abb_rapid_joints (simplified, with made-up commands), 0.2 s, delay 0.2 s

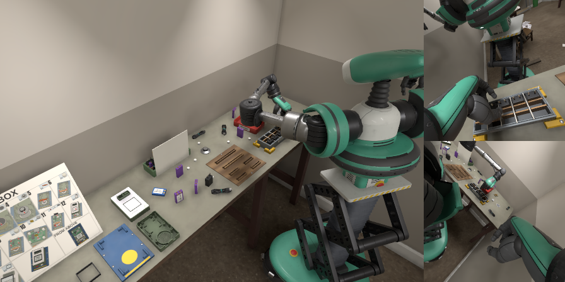R joints 135 122 -71 138 -49 101 166, 211 -332 321, 1 0 -100, 71 71 0, 3, tips 15 34 124, 16 60 125, 6 43 74, -10 40 66, -22 39 60. L joints 88 37 -82 80 120 -103 -89, 442 142 101, -16 13 -98, 76 65 -4, 12, tips 16 -28 125, 15 -67 125, 7 -44 67, -10 -40 59, -22 -40 53. Torso joints 221. Base. Camera -658 815 964, 76 -21 -62, -27 -96 0
T_ROB_R: MoveAbsJ [134.9,122.1,-70.7,138.0,-48.8,100.8,166.2], v10, fine, tool0;
T_ROB_R: g_MoveTo 3.3;
T_ROB_R: Set_thumb [15.2,33.6,124.4];
T_ROB_R: Set_index [15.8,60.4,125.3];
T_ROB_R: Set_middle [6.2,43.3,73.8];
T_ROB_R: Set_ring [-9.9,40.0,65.9];
T_ROB_R: Set_little [-21.7,39.2,59.9];
T_ROB_L: MoveAbsJ [87.6,37.3,-82.5,80.4,119.7,-102.8,-88.7], v10, fine, tool0;
T_ROB_L: g_MoveTo 12.5;
T_ROB_L: Set_thumb [15.6,-28.0,124.5];
T_ROB_L: Set_index [15.1,-66.9,125.3];
T_ROB_L: Set_middle [6.7,-44.0,67.2];
T_ROB_L: Set_ring [-9.7,-40.0,58.5];
T_ROB_L: Set_little [-22.0,-40.4,52.6];
Set_torso [221.5];
Set_base [0.0,0.0,0.0];

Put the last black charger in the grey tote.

T_ROB_R: MoveAbsJ [134.9,122.1,-70.8,138.0,-48.8,100.8,166.1], v10, fine, tool0;
T_ROB_R: g_MoveTo 3.2;
T_ROB_R: Set_thumb [15.0,34.2,124.5];
T_ROB_R: Set_index [15.7,60.4,125.3];
T_ROB_R: Set_middle [6.6,43.0,73.7];
T_ROB_R: Set_ring [-10.0,39.9,66.1];
T_ROB_R: Set_little [-21.5,39.3,60.0];
T_ROB_L: MoveAbsJ [82.8,67.7,-78.2,97.7,123.0,-84.2,-76.0], v800, fine, tool0;
T_ROB_L: g_MoveTo 12.6;
T_ROB_L: Set_thumb [14.7,-27.0,124.5];
T_ROB_L: Set_index [14.3,-66.1,126.0];
T_ROB_L: Set_middle [6.7,-42.4,72.8];
T_ROB_L: Set_ring [-10.1,-41.1,64.7];
T_ROB_L: Set_little [-21.5,-38.7,58.7];
Set_base [0.1,-0.1,0.0];
